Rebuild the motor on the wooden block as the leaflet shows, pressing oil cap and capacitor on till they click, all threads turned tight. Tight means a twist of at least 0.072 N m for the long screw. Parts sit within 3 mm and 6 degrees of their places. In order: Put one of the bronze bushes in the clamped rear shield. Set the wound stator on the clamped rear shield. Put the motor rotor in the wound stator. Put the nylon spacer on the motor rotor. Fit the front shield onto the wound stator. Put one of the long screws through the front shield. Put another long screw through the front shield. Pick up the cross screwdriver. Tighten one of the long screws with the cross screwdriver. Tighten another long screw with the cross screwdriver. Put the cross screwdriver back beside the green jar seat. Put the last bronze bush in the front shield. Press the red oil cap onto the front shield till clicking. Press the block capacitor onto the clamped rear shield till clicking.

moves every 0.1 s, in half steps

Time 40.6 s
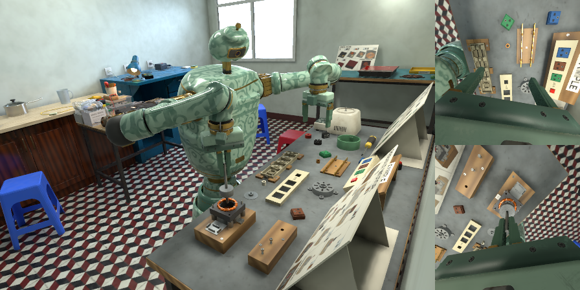C523 R496597423500600500402500479008e427560431 L591595512500600500558500418096e625560572

hold
hold
R500496502
hold
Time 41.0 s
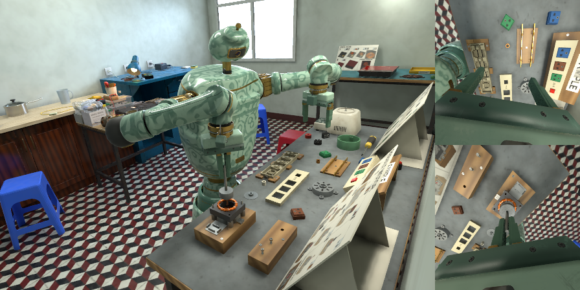C523 R496598423500600500402500479008e427560432 L591595512500600500558500418096e625560572

hold
hold
R499512504
R499526508
R499534508
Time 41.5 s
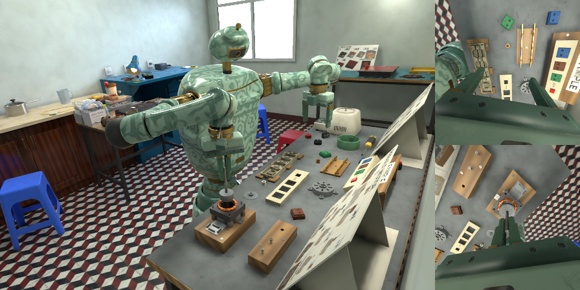C523 R496601424500600500402500479008e426561432 L591595512500600500558500418096e625560572

R499530506
R499524504
R500516502
R500516502
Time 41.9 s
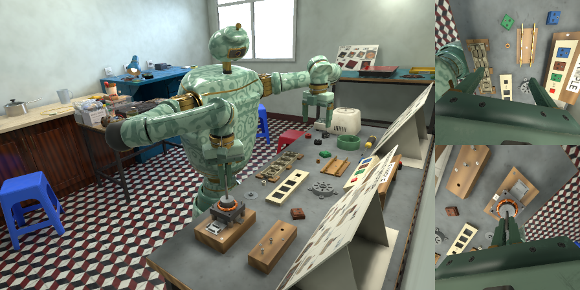C523 R496607424500600500402500479008e425563432 L591595512500600500558500418096e625560572

R498518502
R498520500
R500520500500498498500
R500514502
